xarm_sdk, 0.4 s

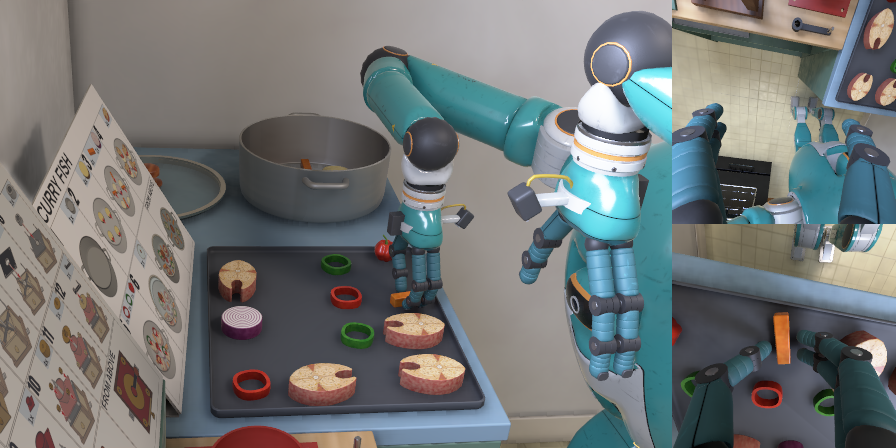R 350 -173 27, 0 -1 -100, -12 99 -1, 28, tips 0 -23 146, 12 22 147, -12 22 147. L 376 244 264, 0 0 -100, 0 -100 0, 126, tips 0 75 145, 12 -74 147, -12 -74 147. Base. Camera 776 783 651, -27 -85 -45, -96 26 8
right.set_servo_cartesian([349.8, -173.0, 26.6, -179.4, 0.1, -173.4])
right.set_gripper_position(186)
right.move_thumb(0.0, -22.7, 145.5)
right.move_index(11.5, 22.0, 146.5)
right.move_middle(-11.5, 21.9, 146.6)
left.set_servo_cartesian([376.2, 243.7, 263.9, 179.9, 0.0, 0.1])
left.set_gripper_position(850)
left.move_thumb(0.0, 75.1, 145.4)
left.move_index(11.5, -74.1, 146.5)
left.move_middle(-11.5, -74.1, 146.5)
base.move(0.0, 0.0, 0.0)

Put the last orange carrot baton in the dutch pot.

right.set_servo_cartesian([349.8, -173.1, 23.6, -179.4, 0.2, -173.4])
right.set_gripper_position(150)
right.move_thumb(0.0, -18.7, 145.5)
right.move_index(11.5, 18.0, 146.5)
right.move_middle(-11.5, 17.9, 146.6)
left.set_servo_cartesian([376.3, 243.7, 263.8, 179.9, 0.0, 0.1])
base.move(-0.1, -0.2, 0.0)
